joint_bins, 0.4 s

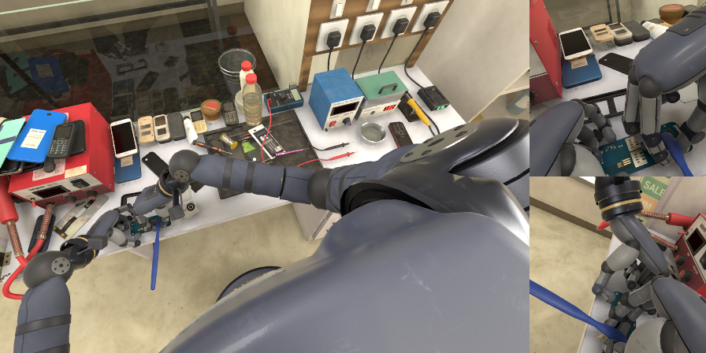R joints 22 12 -48 91 48 -59 -16, 423 81 19, -16 19 -97, 46 88 9, 6, tips 15 36 124, 24 57 125, 6 58 124, -10 43 56, -22 42 51. L joints 1 25 -18 100 50 -54 3, 454 128 -2, -14 -45 -88, -95 31 0, 22, tips 17 -21 107, 17 -71 108, 6 -46 62, -10 -43 56, -22 -42 51. Torso joints 730. Base. Head -35 62. Camera 102 -37 661, 38 -27 -89, -58 -82 0

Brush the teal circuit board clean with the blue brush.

133 133 131 139 129 118 133 0 128 128 128 128 128 128 128 128 128 128 128 128 128 128 128 128 128 128 128 128 128 128 20 128 128 128 128 128 128 128 128 128 128 128 128 128 128 128 128 128 128 128 128 128
